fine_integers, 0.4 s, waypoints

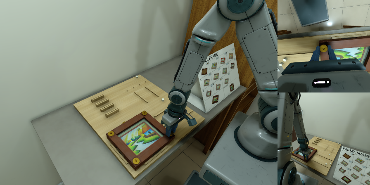R 358 107 80, 0 0 -100, 14 99 0, 27. Base. Camera 140 612 731, 49 -60 -63, -75 -66 4
35778,10660,8050,-2155,-31302,-22,2663,0,0,0

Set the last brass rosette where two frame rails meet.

35778,10660,6850,-2166,-31310,-17,63,14,0,0
